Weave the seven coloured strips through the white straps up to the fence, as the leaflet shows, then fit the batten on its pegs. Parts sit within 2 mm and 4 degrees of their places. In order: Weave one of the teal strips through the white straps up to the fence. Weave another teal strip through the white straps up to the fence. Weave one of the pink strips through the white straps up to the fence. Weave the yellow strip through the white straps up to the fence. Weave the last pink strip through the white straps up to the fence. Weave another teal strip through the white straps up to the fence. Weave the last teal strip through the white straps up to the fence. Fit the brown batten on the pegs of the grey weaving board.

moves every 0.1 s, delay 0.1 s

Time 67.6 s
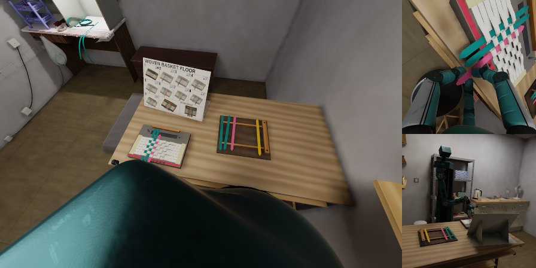C558 R429681309511586551593474524017t500481653i513507651m485509653e493645252 E544558

Rm495503499
Rt500498499i504503501m497502499
hold
R500500498
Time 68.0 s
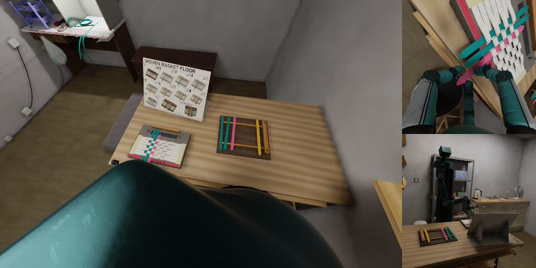C558 R429681309511586551593474524028t500477653i518510652m480511653e493645252 E544558

R498500490i501501500
R496500480500501501500i499500500m501500500
R493500471t500501500i500500501
R492501467t500502500i498499500m502499500
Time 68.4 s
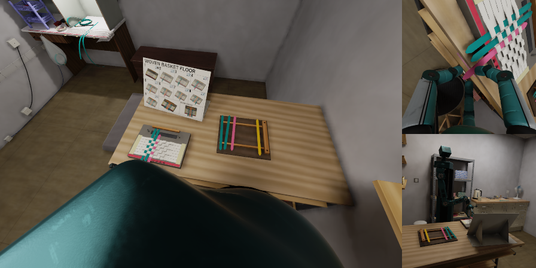C558 R428681303511586550594474524028t500477652i519511652m480511652e494645251 E544558

R495507476t500504500i496498500m504498500
R498512490t500504500i495497500m504498500
R501510504t500504500m504497500
R503504513t500504500i495497500m504497500
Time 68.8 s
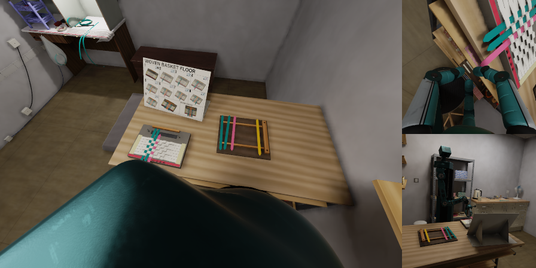C558 R426684295511586551594474523020t500482652i515509653m484509653e496646248 E544558

R504501516t500504500i497498500m504497500
R503500515t500501500i498499499m502499499
R503500513t500502499i497498498m503498498
R502500511t500501500i498499499m501499499
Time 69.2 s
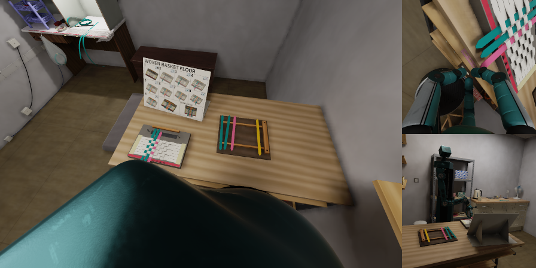C558 R427685301511586550594474524011t500485652i511506652m488507652e495646249 E544558

R502500510i498499499m502499499
R502499509t500501500m502499500
Ri499499500
hold
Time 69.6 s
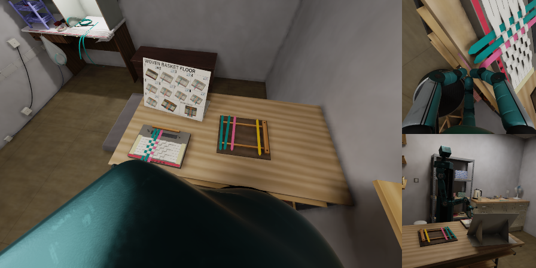C558 R428684306511586550594475524007t500487652i509505651m490506651e495645250 E544558

hold
Rt500500501i503502501m498501501
R500499499
R501490496
R505482493i503502502
R522483496500501500500i501501501
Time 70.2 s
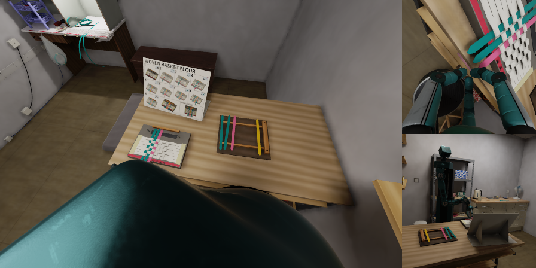C558 R428683305511586550594474524009t500487653i511506652m489506652e495645250 E544558

R541490502501503500500t500499499i501501500m498501500
R553496507502503499500t500499500
R555498509502503499500t500498500i501501500
R555499509502503499500
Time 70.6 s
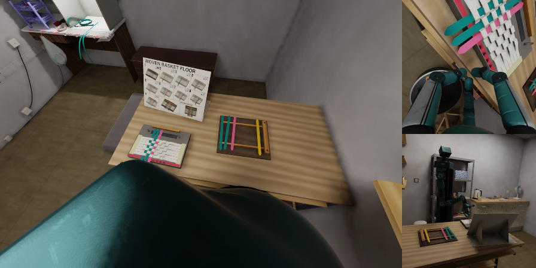C558 R443678305512585551594474521011t500486652i512507652m488507652e505647246 E544558

R554499509502503499500t500498500i501501500m499501500
R554499509502503499500t500499500
R555499509502503499500t500499500i502501500m498501500
R555499508502503498500t500499500
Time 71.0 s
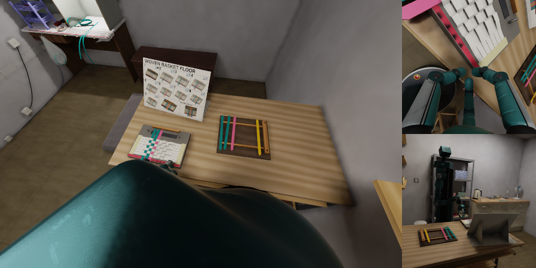C558 R466677309514584553595474517014t500484653i513508652m487508652e516646236 E544558

R555499508502503498500t500498500
R554499509502503499500t500499500
R555498510502503499500t500499500i501501500m499501500
R555498509502503498500t500499500
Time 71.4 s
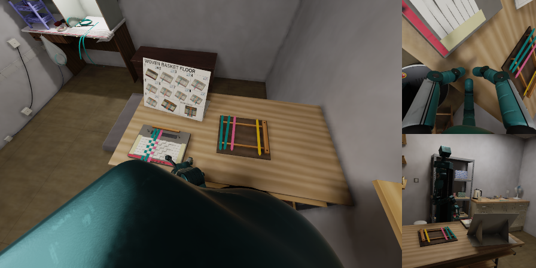C558 R489677313517582554595472512018t500483653i515509653m485508652e515645224 E544558

R555499509502504498500t500498500i502501500m498501500
R555499509502504498500
R556499509502503499500
R556499509501503499500
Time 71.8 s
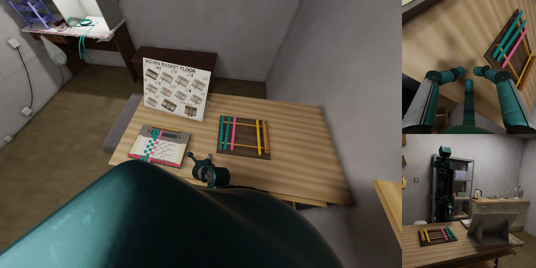C558 R512676317520580556595471507021t500481653i516509653m484509652e506645224 E544558

R556499510501504498500
R555498510501504498500
R556498509501503498500
R556498509501503499500
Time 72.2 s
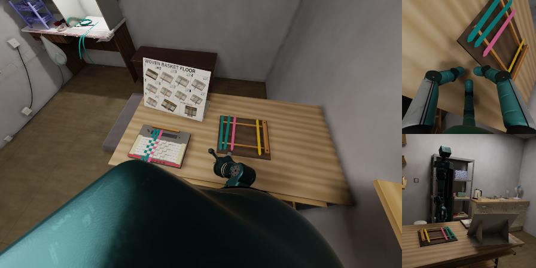C558 R535675321523579557595470503022t500481653i517510653m483510652e505647236 E544558

R555499509501504499500
R555498509501504498500
R554498508501503498500
R552498508501503499500
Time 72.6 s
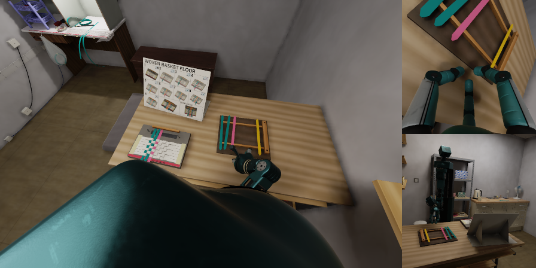C558 R558675325527577558595469498022t500481653i517510653m483510652e515646248 E544558

R548499507501503499500
R534503505501502499500
R519507503
R507506501500501499500
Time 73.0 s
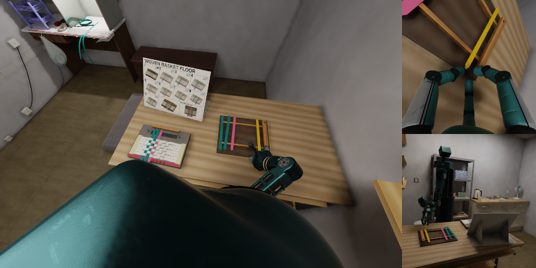C558 R578675328529576558595468495022t500481653i517510653m483510652e527644256 E544558

R503503500
R501501500
hold
hold
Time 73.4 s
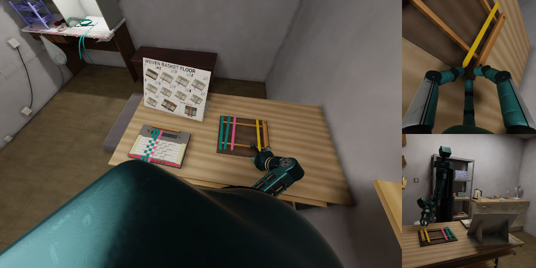C558 R580676328530576558594467494022t500481653i517510653m483510652e528644256 E544558

hold
hold
R500509504
R500518509501500500500
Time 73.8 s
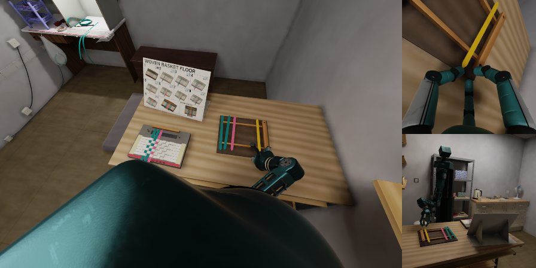C558 R580677328530576558594467494022t500481653i517510653m483510652e528644257 E544558

R501517513
R501511514
R500505513
R497502510
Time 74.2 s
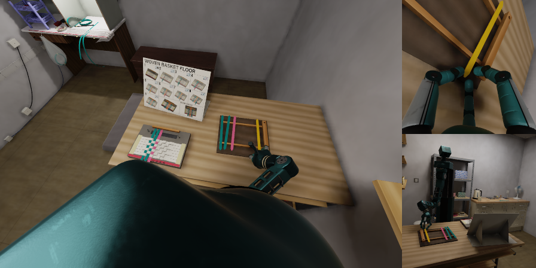C558 R581683334530575559594467493022t500481653i517510653m483510652e529643258 E544558

R493500506
R490500503
R488500502
R488500503
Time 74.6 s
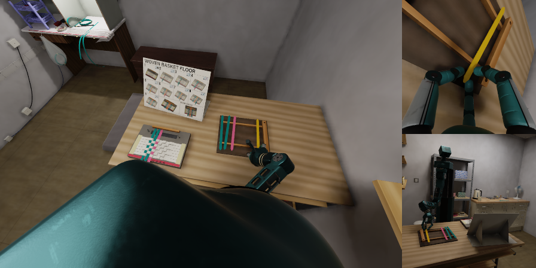C558 R577683336530575559594467493022t500481653i517510653m483510652e528643259 E544558

R489500503
R489500504
R489500505
R490499505
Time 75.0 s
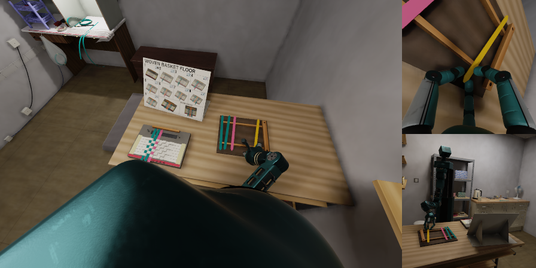C558 R573683338530575558594467493022t500481653i517510653m483510652e525644258 E544558

R493494504
R498488505
R505485516498499501500
R510486528495497503500
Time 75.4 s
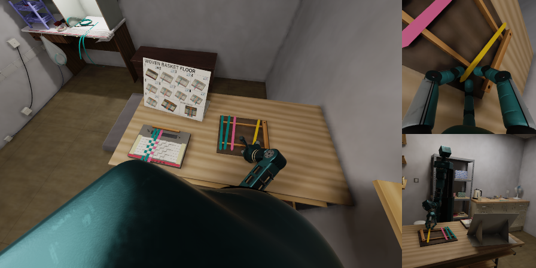C558 R571680340530575558594467494022t500481653i517510653m483510652e525644258 E544558

R515490537491495505500
R517495539488493506500
R514496532490494504500
R510497521493496503500
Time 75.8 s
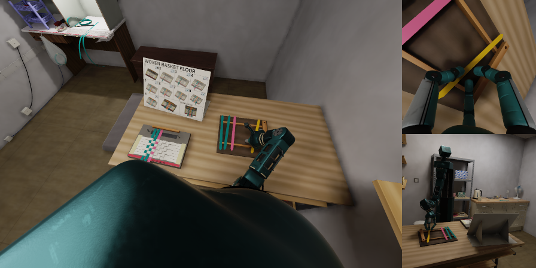C558 R576677355521584550596473505022t500481653i517510653m483510652e537635275 E544558

R505498510496498502500
R502498505498499501500
hold
hold
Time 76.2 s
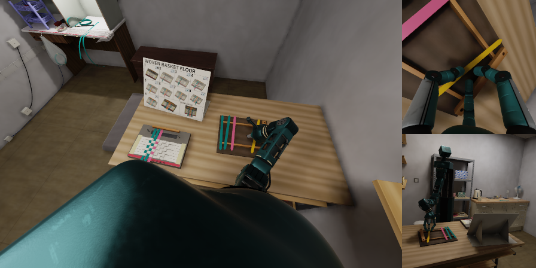C558 R578676359517587545597476509022t500481653i517510653m483510652e544628284 E544558

hold
R501500500
hold
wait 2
R502505506500499500500
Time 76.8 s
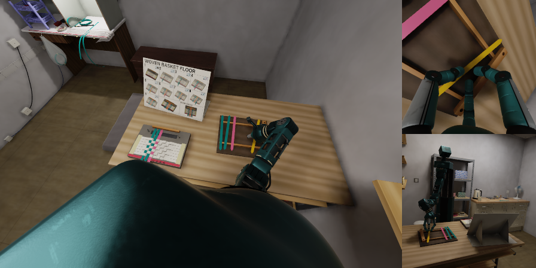C558 R578676359518587545597476509022t500481653i517510653m483510652e544628284 E544558

R505510513
R505512514500499500500
R504511511500499500500
R503510508
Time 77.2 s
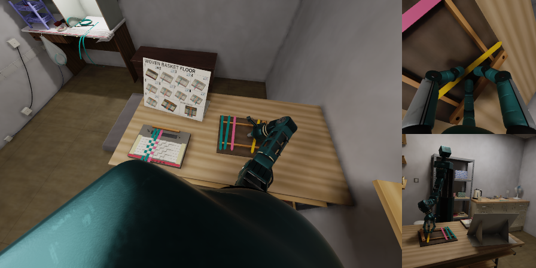C558 R580680363517587546597476510022t500481653i517510653m483510652e546624288 E544558

R502507505
R500504502
R500501501
hold
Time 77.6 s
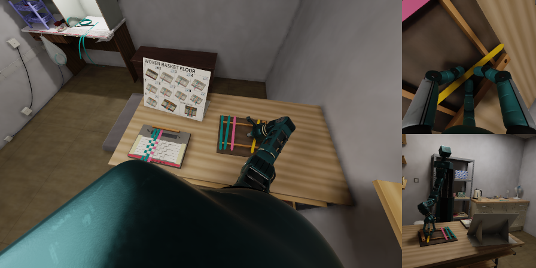C558 R581683366517587546596476511022t500481653i517510653m483510652e547622290 E544558

Rt500503500i497498500m502499500
Rt500505500i496497500m504498500
hold
Rt500502499i497498498m502499499
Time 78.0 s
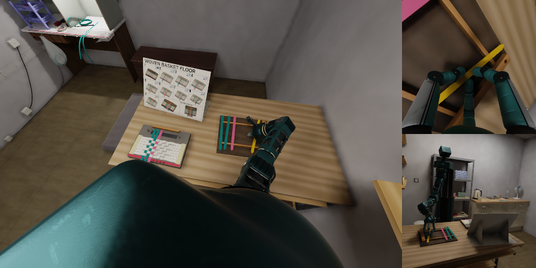C558 R581683366517587546596476511017t500484653i514508653m485509652e547622290 E544558

Rt500505497i494497496m506496496
Rt500506497i493496496m508496496
hold
hold
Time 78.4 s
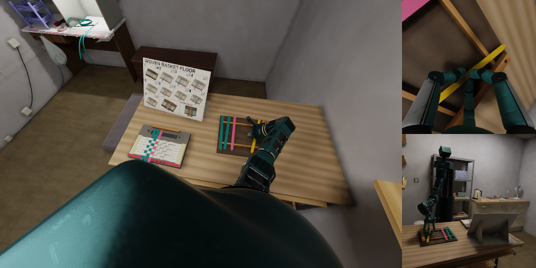C558 R581683366517587546596476511010t500485652i508504649m486508652e547622290 E544558

hold
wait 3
R499488499
R494478497
R479480490500499500500
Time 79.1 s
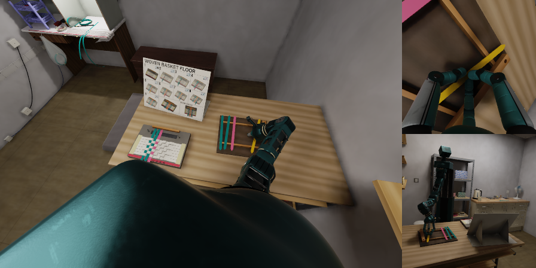C558 R581681366517587546596476511009t500485652i506503648m486508652e547622290 E544558

R462490481
R452497476500499500500
R449499475500498500500
R449501475
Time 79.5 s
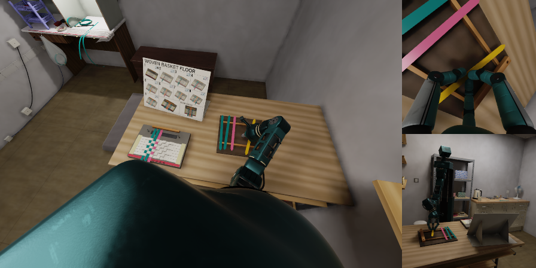C558 R567676359516587546596476512009t500485652i506503648m486508652e537632282 E544558

R449501474499498500500
R449501474
R450501475500499500500
R450501475500499500500
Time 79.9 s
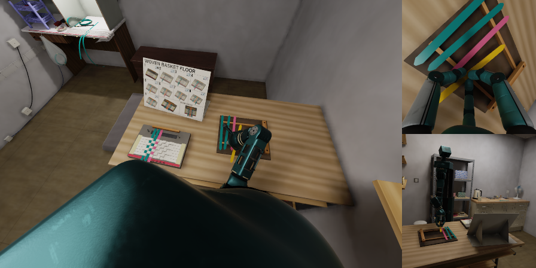C558 R546676348516588546596475514009t500485652i506503648m486508652e524641269 E544558

R450501475500498500500
R450501475
R450501475500498501500
R449500475500498501500t500505498
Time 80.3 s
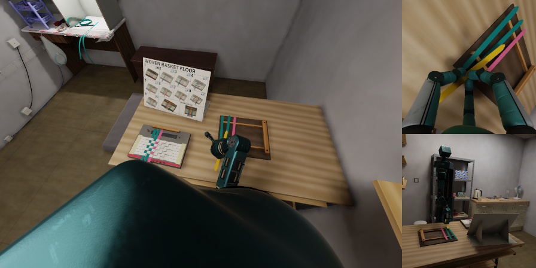C558 R525676337516587546595475516007t500486651i506503648m488507651e514646255 E544558

R450500475m506497497
R450500475500498501500i499499500
R450501475
R449501475500498500500m507496497
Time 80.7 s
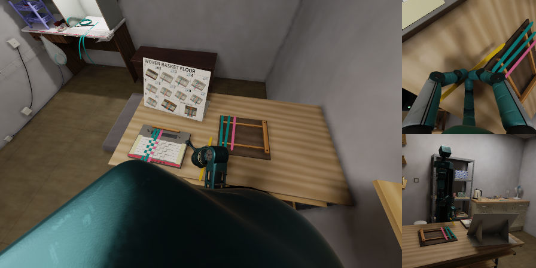C558 R503676326514587546595475518005t500488651i506503648m488507651e509647242 E544558

R449500475m506496497
R449500474500498501500
R450500475
R449500475500498501500
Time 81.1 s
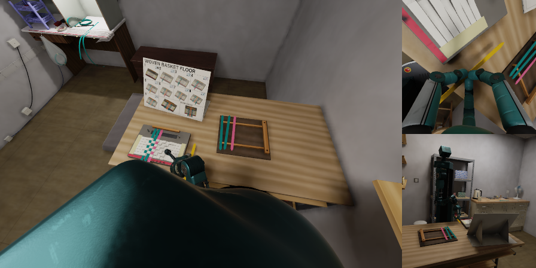C558 R482676315514587547595475520004t500488651i505503649m488507651e512646235 E544558

R449500475500498501500
R449501475500498501500
R449501475
R449500475499498501500
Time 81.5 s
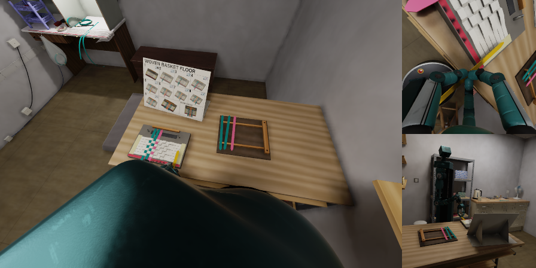C558 R461676304512587547594475522004t500488651i505503649m488507651e514647239 E544558

R450500474499498500500
R451500475500498500500
R455500477
R467502484
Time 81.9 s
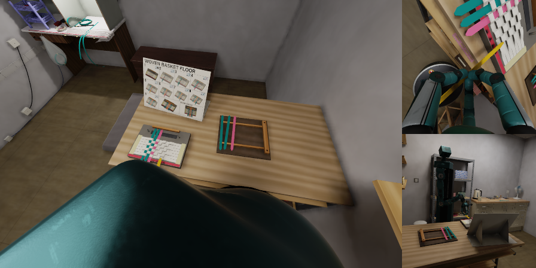C558 R440676294512587548594474524004t500488651i505503649m488507651e505647245 E544558

R481504491499499501500
R491504495
hold
R499500499
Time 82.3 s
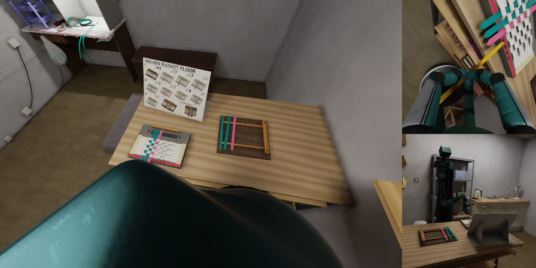C558 R430677289511587547594475525004t500488651i505503649m488507651e498646246 E544558

R500500500
hold
hold
hold
R501502506499502501500
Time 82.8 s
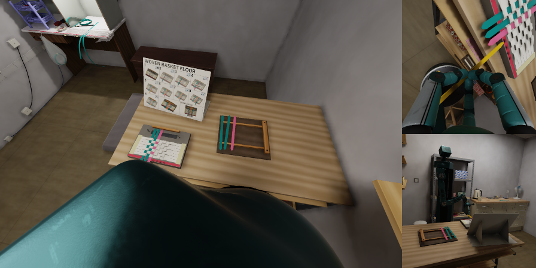C558 R430677288511588547594475525004t500488651i505503649m488507651e498646246 E544558

R501504512498504501500
R501505515498504501500
R502504514
R503503514500501500500
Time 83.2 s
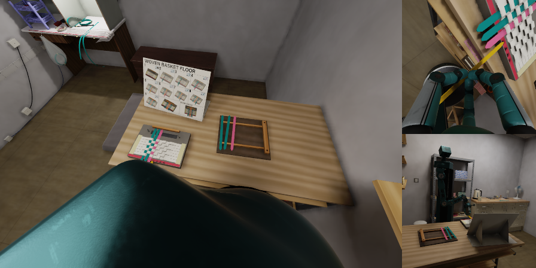C558 R430679293512589545595477521004t500488651i505503648m488507651e498646247 E544558

R503502515
R503501516501500500500
R504501517
R504501517501500500500
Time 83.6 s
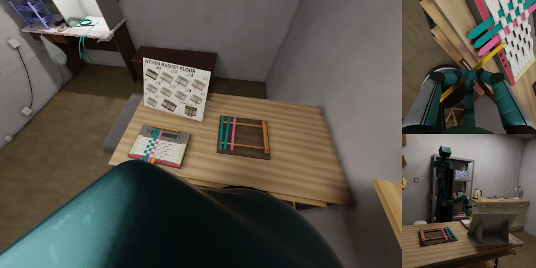C558 R431680299512588545595477521004t500488651i505503648m488507651e497646249 E544558

R504501517
R504500517501500500500
R504500516
R502500510
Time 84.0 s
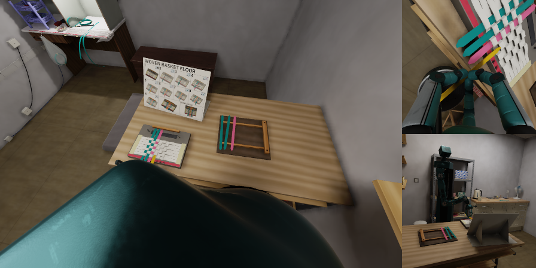C558 R433680306512588546595477520004t500488651i505503648m488507651e496646251 E544558

hold
R500500501m505497497
hold
hold
R500499500
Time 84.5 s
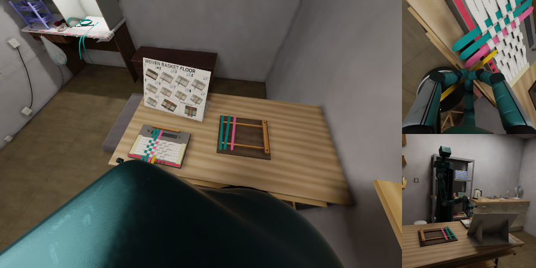C558 R433680308512588546595477520004t500488651i505503648m488507651e496645252 E544558

R500498499
R500496499
R501493500
R503487505
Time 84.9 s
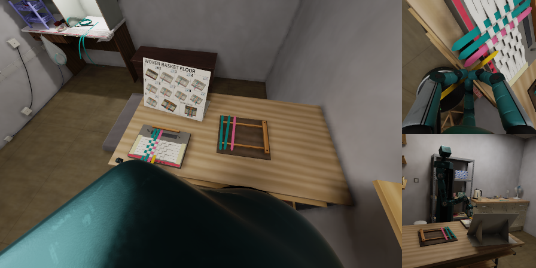C558 R433679308512588546595477520004t500489651i505503648m488507651e496645251 E544558

R507483511
R514485522i501500500
R521489531
R526492534
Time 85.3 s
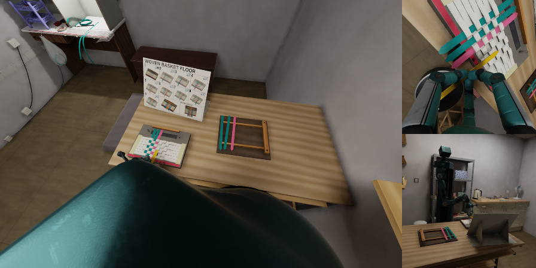C558 R437673314512588546595477520004t500489651i506503648m488507651e495645254 E544558

R530493532
R535495528t500503499i499499500m506496497
R539496523
R543498518
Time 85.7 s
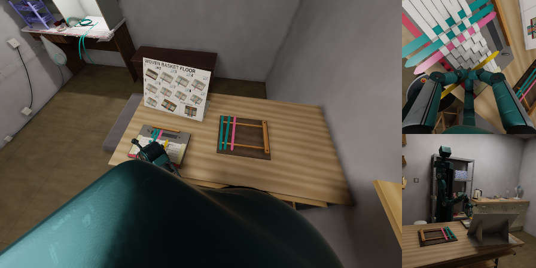C558 R451671327512588546595477520004t500489651i506503649m488507652e497645258 E544558

R545499516
R546499515t500502500i501501501m504497498
R546499515t500501500i502501501m503498498
R546499514t500500501i503502502m502499499
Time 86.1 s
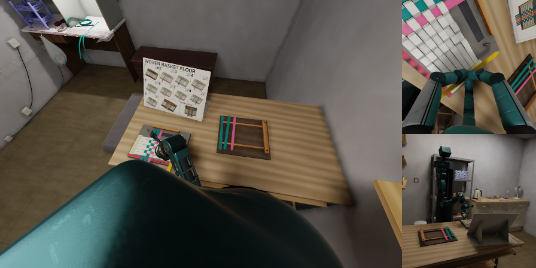C558 R469670334511588546595477520004t500489651i506503649m488507652e502645258 E544558

R546499514t500499500i503502502m501499499
R545499514
R541499514i502501501m501500500
R532499510t500498501i504502501m499501501
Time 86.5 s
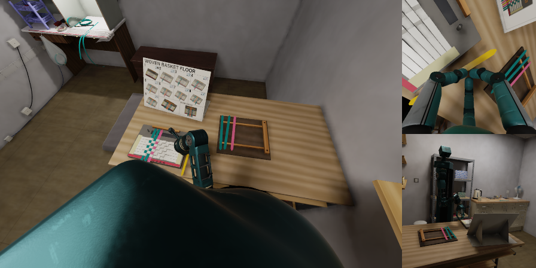C558 R488669340511588546595477520007t500488651i509505651m489506651e506645259 E544558

R521499507
R494500498500500500500
hold
hold
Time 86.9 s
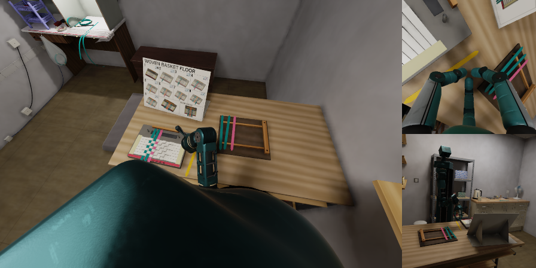C558 R492670341511588546595477521011t500486652i512507652m488507652e508645261 E544558

hold
hold
Rt500498501i501501501m498501501
Rt500486505i512507505m488507505
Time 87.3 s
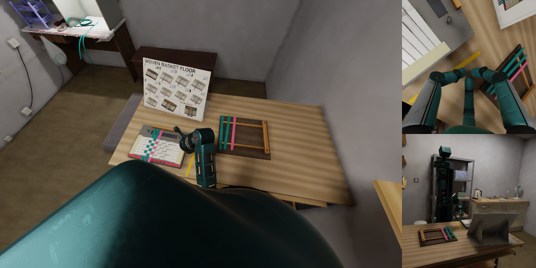C558 R492669341511588546595477520012t500486652i512507652m488507652e508645261 E544558

R499500500t500465507i527516507m467519507
Rt500449503i545526503m459524504
Rt500454497i542525498m461523498
Rt500470495i529517496m474515496
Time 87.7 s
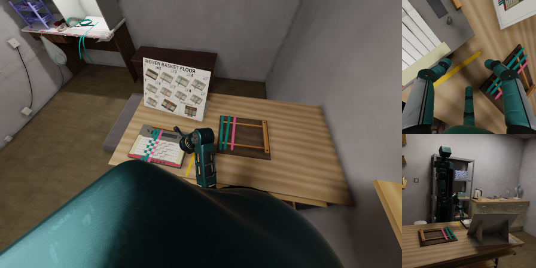C558 R492669342511588546595477520095t500441659i547527659m453527659e508645261 E544558

Rt500482495i519511494m480512494
Rt500490497
hold
Rt500502499i499499499m501499499
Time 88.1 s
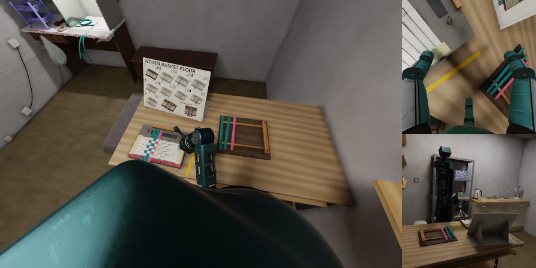C558 R492669342511588546595477520148t500417653i572541653m429541654e508645261 E544558

R500501500499503500500
R499501499498507501500t500504499i499499499m500500499
R498502498496511502500t500505500i496498500m503498500
R497503497495514502500t500507500i494497500m505497500
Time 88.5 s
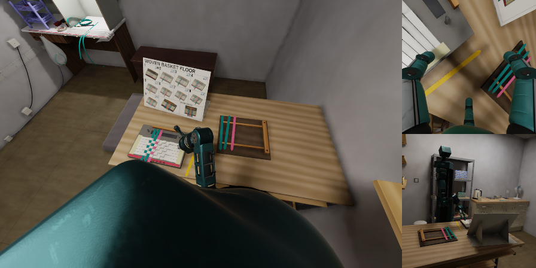C558 R492670341514589543597478514144t500421652i570540652m430540653e507645261 E544558

R497504498495516502500t500510500i490494500m510494500
R497504498495517503500t500509500i490494500m509495499
R498504497495517503500t500506500i490494500m509495499
R498503497495517504500t500505500i490494500m509495500
